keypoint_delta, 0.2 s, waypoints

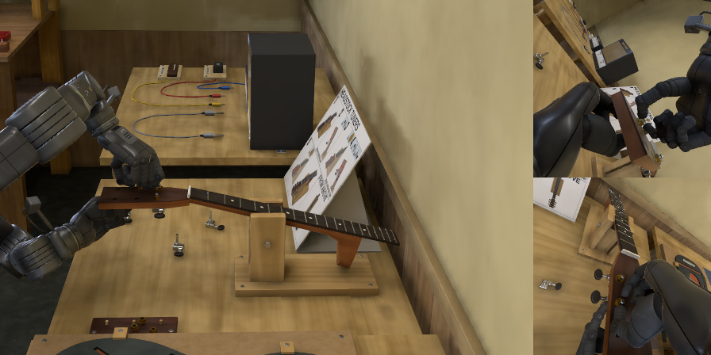R -245 671 1508, 0 100 0, 95 0 -30, 7, tips 17 31 106, 18 63 108, 6 44 72, -10 41 63, -22 41 57. L -255 693 1512, 95 -29 10, 10 0 -99, 5, tips 15 -32 124, 16 -60 125, 7 -45 63, -10 -43 56, -22 -42 51. Base. Camera 865, 1 39 92, 100 -2 0

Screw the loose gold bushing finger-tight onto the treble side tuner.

R500500500495500502503500499t500500500i500499500m500500501r500500502l500500501 L500499501499499505500499495t507480493i503517493m500500500r500500500l501501501 B500500500
